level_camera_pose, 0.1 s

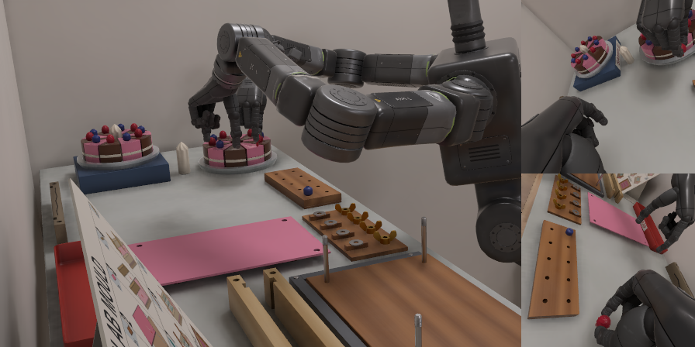R -35 372 1611, 0 100 -1, -21 0 -98, 5, tips 15 32 124, 16 59 125, 7 45 63, -10 43 55, -22 42 51. L -103 324 1395, 0 100 0, 67 0 -74, 53, tips 15 -1 124, 15 -93 125, 6 -44 74, -10 -40 66, -21 -39 59. Base. Camera 1337, -2 28 96, 100 7 0
R491593653500600499479500402005t500500500i500500500m500500500r500500500l500500500 L474581599500600500567500426053t500500500i500500500m500500500r500500500l500500500 B500500500

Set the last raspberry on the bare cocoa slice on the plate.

R482593666500600500479500402000t501510497i502490497m500499500r500499500l501499501 Lt500501500r500500499
